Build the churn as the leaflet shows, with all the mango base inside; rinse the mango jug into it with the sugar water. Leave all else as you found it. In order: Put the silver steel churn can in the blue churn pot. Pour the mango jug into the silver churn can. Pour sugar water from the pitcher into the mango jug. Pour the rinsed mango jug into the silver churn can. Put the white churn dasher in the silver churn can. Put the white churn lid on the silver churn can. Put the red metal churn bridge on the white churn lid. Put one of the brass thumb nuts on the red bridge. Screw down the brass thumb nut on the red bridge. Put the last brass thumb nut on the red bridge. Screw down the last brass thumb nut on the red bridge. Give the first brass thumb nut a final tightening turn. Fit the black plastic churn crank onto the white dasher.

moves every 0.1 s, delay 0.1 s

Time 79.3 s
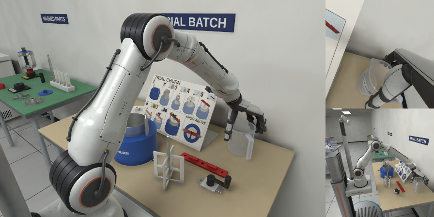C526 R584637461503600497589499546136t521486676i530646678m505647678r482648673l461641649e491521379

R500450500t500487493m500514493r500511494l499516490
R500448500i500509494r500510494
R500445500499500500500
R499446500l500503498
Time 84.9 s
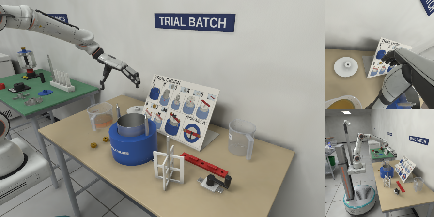C526 R432608529503600499599498510136t522473668i530660670m505661671r482662665l460657639e358509433

R456525504501510502500
R456525504500510502500
R456526504500510501500
R466528503500508501500
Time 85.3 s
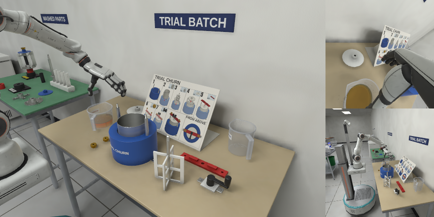C526 R413619531501600500600499494136t522473668i530660670m505661671r482662665l460657639e354511439

R478529501500505502500
R490519500
R497506499
hold
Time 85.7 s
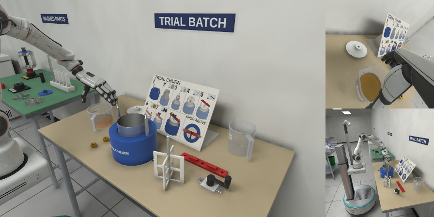C526 R404629532501600500599499487136t522473668i530660670m505661671r482662665l460657639e354513444

hold
hold
hold
hold
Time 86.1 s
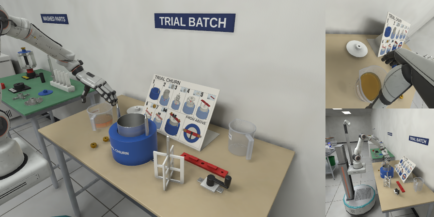C526 R404629532500600500599500487136t522473668i530660670m505661671r482662665l460657639e354512443

R500499500
hold
hold
hold
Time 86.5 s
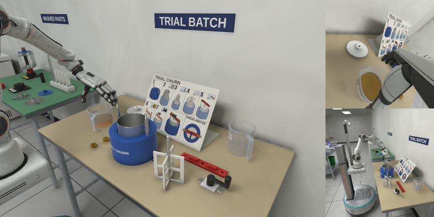C526 R404629532500600500599500488136t522473668i530660670m505661671r482662665l460657639e354513444

hold
hold
hold
hold
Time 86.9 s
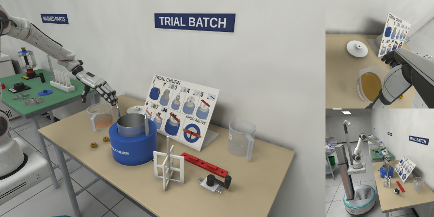C526 R404629532500600500599500488136t522473668i530660670m505661671r482662665l460657639e354513444

hold
R501513497
R502527495
R502531496
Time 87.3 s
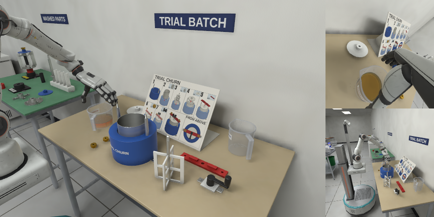C526 R405633532500600500599500488136t522473668i530660670m505661671r482662665l460657639e354514446

R501528498
R500523498
R500516498
R500507498
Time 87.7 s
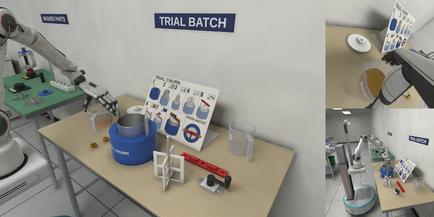C526 R405645531500600499599500487136t522473668i530660670m505661671r482662665l460657639e356517451

R500501499
hold
R500499499
hold
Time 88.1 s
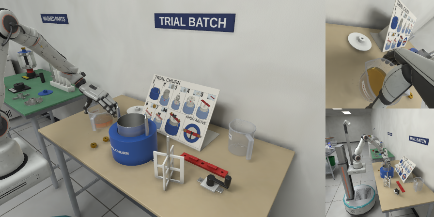C526 R405646531500600500599500487136t522473668i530660670m505661671r482662665l460657639e356517452

Rt500504502i500497502m500496502r500496502l500496503
Rt500505503i500496503m500495503r500495503l500495504
Rt500505503i500496503m500495503r500495503l500493505
Rt500504502i500495503m500495503r500496503l500491506
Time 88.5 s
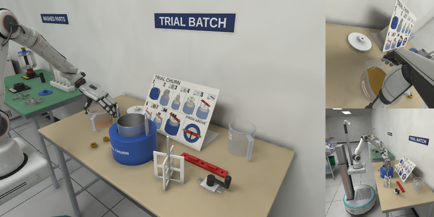C526 R405646531500600500599500487136t522476670i530657672m505657673r482658668l460653642e356517452

Rt500499499i500494503m500495503r500496503
Ri500495503m500495503r500496503l500495503
Ri500501500m500495503r500495503
Ri500501499m500495501r500494502
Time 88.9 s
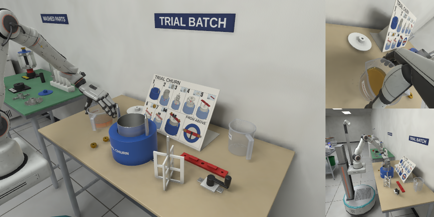C526 R405646531500600500599500487136t522476670i530654675m506651677r482653671l460645647e356517451

Rt500499500m500495501r500494501l500497502
Rm500495500r500494500
Rm500494500r500495500
Rm500495500r500495500l500499501
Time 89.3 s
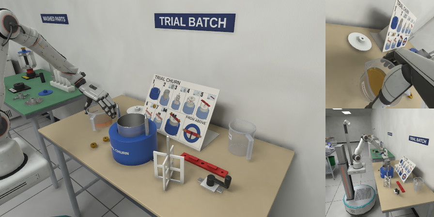C526 R405646531500600500599500487136t521475670i530654674m506645678r482645673l460642649e356517452

Rm500495500r500495500
Rm500494500r500495500l500498501
Rr500495500l500495502
Rt500507502i500497501m500498500r500503500l500503499
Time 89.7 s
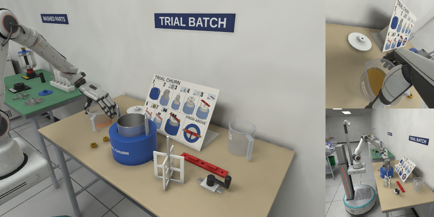C526 R405646531500600500599500487136t521475670i530654674m506640678r482639673l461639650e356517452

Rt500519505i500491503m500495501
Rt500531507i500485505m500492501
Rt500528506i500486504m500489501
Rt499523504i499486504m500485500r500499500l499502499
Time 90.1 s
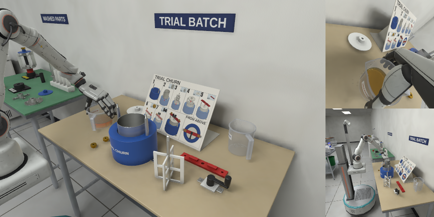C526 R405646531500600500599500487136t522487673i530650675m505641678r482643673l461640650e355517452

Ri499485504
hold
Rm501484500
hold
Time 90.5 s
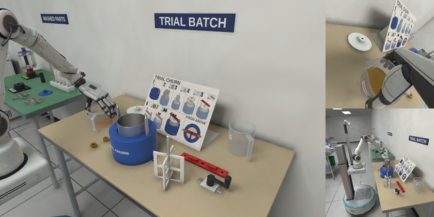C526 R405646531500600500599500487136t522489674i530650675m505641678r482642673l461640650e355517452

R501498499
R501492499
R500484499t498518503i499484504
R500479499
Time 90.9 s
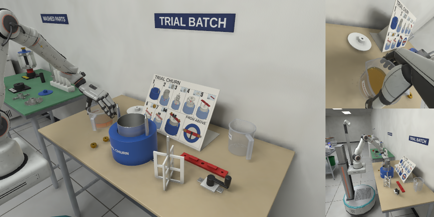C526 R405645531500600500599500487136t522489674i530650675m506641678r482642673l461640650e355516450

R500478499
R499484501
R498490502
R496495499
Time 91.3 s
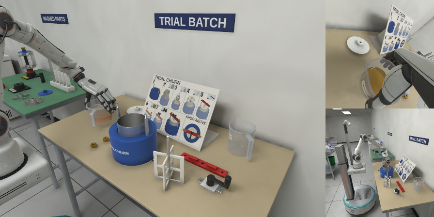C526 R405638532500600500599500488136t522488674i530650675m506641678r482642673l461640650e355515447

R496497495
R498497491
R502497489
R507497492
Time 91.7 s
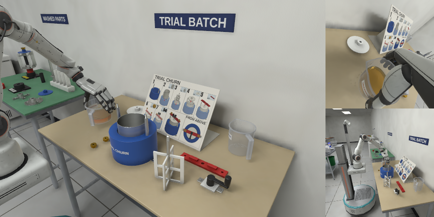C526 R403637530500600500599500488135t522489674i530650675m506641678r482642673l461640650e354513445

R511498498t497517502i499484504
R510498505
R506498508
R500497509
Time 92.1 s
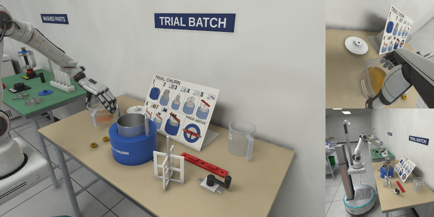C526 R407638530500600500599500488134t522490674i530650675m505642678r482642673l461640650e356514447

R495496509
R490497504
R489498499
R491497493
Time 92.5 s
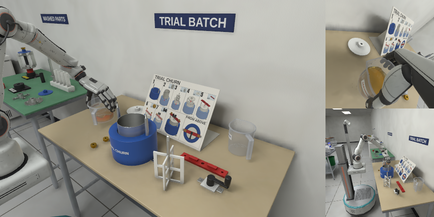C526 R405638533500600500599500487134t522491674i530650675m506642678r482642673l461640650e354515448

R495497489t497514502i499483504m501483500
R500497488
R505498490
R509497495
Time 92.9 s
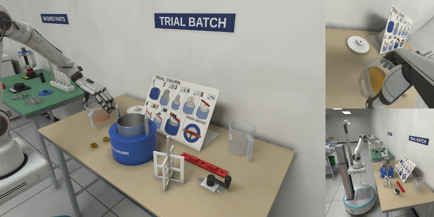C526 R403637530500600500599500488133t522490674i531648675m506642678r482642673l461640650e354513445

R509497500
R505497505
R501498505
R498497502
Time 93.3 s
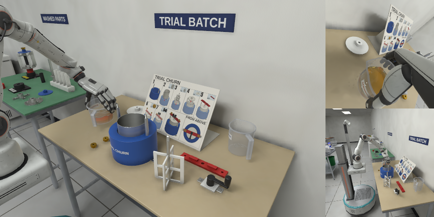C526 R406638531500600500599500488134t521490674i531648675m506642678r482642673l461640650e355514447

R497497500
R498497499
hold
hold
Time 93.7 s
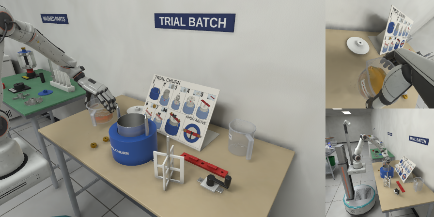C526 R405638531500600500599500488134t521490674i531648675m506642678r482642673l461640650e355514447

hold
hold
hold
Rt498514502i498483505m500482501
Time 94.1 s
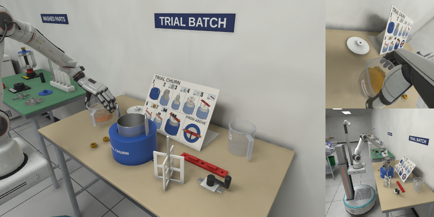C526 R405638531500600500599500487134t521490674i531648675m506642678r482642673l461640650e355514447

hold
hold
hold
hold
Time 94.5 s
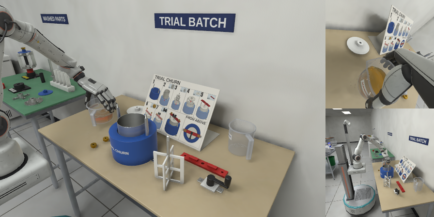C526 R405638531500600500599500487135t522490674i530651675m506641679r482642673l461640650e355514447

hold
Rt497514502i499479505m501483500
hold
hold
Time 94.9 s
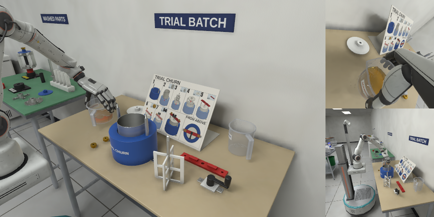C526 R405638531500600500599500488134t522490674i531650675m506641679r482642673l461640650e355514447

R500497498i499482505
hold
R500492499
R500478499i498479505
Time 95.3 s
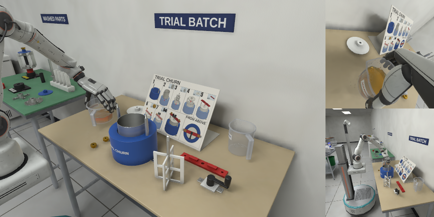C526 R405637531500600500599500487135t522489674i531651675m506641679r482642673l461640650e355514446

R500462499
R500452499
R500447499
R501445498
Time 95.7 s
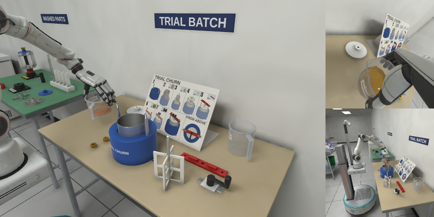C526 R405621531500600500599500487134t522489674i530649675m506641679r482642673l461640650e353510438

R502445496
R504447492
R508449485
R514455475500501500500
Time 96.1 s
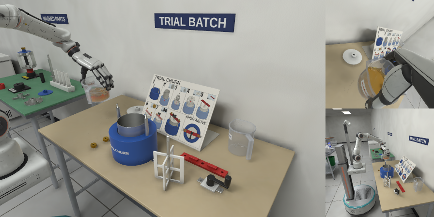C526 R406598529500600500599500488134t522489674i530649675m506641679r482642673l461640650e351507428

R519463467
R522473460
R524484456
R525492454
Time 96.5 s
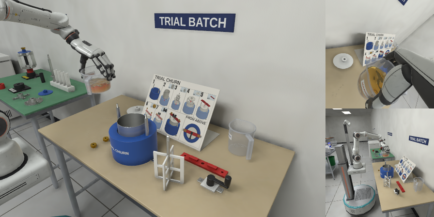C526 R415585514500600501599500487135t522489674i530649675m506641679r482642673l461640650e349504414

R526495453
R527497453499501499500
R526498453
R526498453
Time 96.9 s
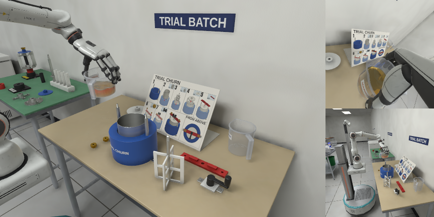C526 R426584494500600501599501487135t522489674i530649675m506641679r482642673l461640650e344504401

R526497453
R526498453498501499500
R526498454
R526498454499501499500
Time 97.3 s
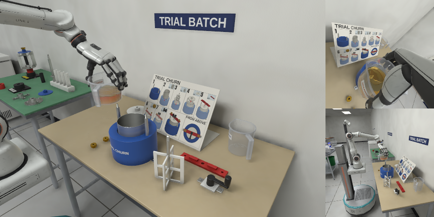C526 R438584473500600500599501486134t522489674i531649675m505641679r482642673l461640650e336505395

R526498453
R526497454
R525499455499501499500
R526503455
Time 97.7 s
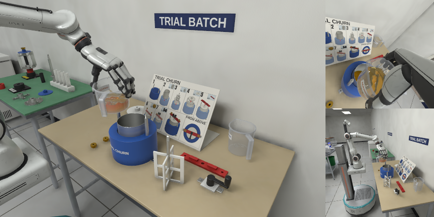C526 R449584453500600501599501486134t522489674i530649675m506640679r482642673l461640650e330506396

R523510459498501499500
R516523473496501499500
R508530488494501500500
R503520498490500500500
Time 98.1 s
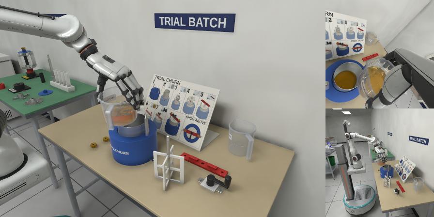C526 R458592438499600498599500485134t522489674i530649675m506640679r482642673l461640650e333505400

R501506503487500501500
R500498505486500501500
R500498504486500501500t497516502m501485500
R501498504486500502500
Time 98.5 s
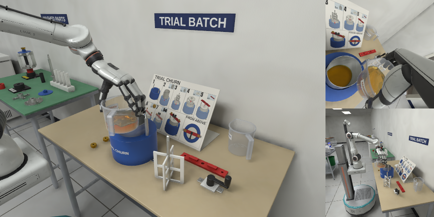C526 R458595438498598479599499485134t522489674i530649675m506640679r482642673l461640650e340504402

R501500504487500502500
R500501505488500502500
R500501504489500502500
hold
